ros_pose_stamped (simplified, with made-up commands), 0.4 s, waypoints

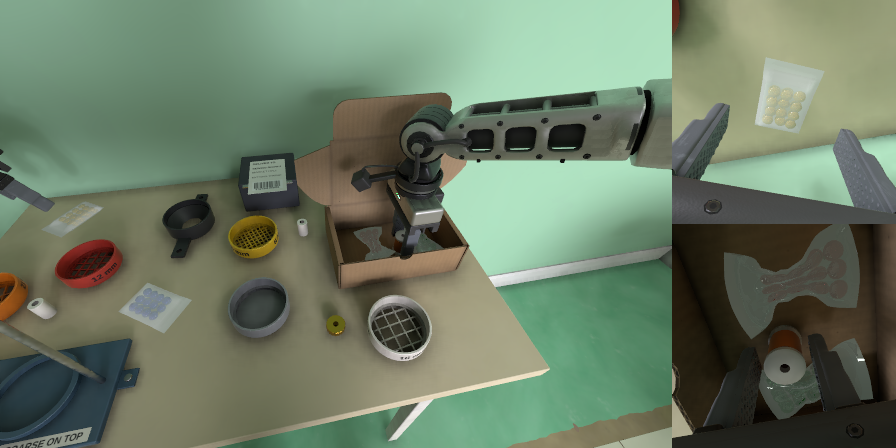R 471 -114 36, -1 0 -100, 98 21 -1, 38. L 508 576 93, 27 -9 -96, 34 94 1, 82. Base. Head 1 45. Camera 121 1 426, 70 1 -71, 2 -100 0
right_pose: {position: {x: 0.4709, y: -0.1137, z: 0.0356}, orientation: {x: -0.628, y: -0.778, z: 0.003, w: 0.002}}
right_gripper: {position: 0.0382}
left_pose: {position: {x: 0.5082, y: 0.5763, z: 0.0931}, orientation: {x: 0.171, y: 0.975, z: -0.023, w: 0.144}}
left_gripper: {position: 0.0823}
base: {forward: 0.0000, left: 0.0000, turn_left: 0.000}
head: {pan: 0.021, tilt: 0.789}

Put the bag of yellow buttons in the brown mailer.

right_pose: {position: {x: 0.4698, y: -0.1315, z: 0.1214}, orientation: {x: -0.631, y: -0.776, z: -0.011, w: 0.017}}
right_gripper: {position: 0.0242}
left_pose: {position: {x: 0.5363, y: 0.5709, z: 0.0363}, orientation: {x: 0.169, y: 0.969, z: -0.033, w: 0.179}}
base: {forward: -0.0001, left: -0.0001, turn_left: 0.000}
head: {pan: 0.023, tilt: 0.788}
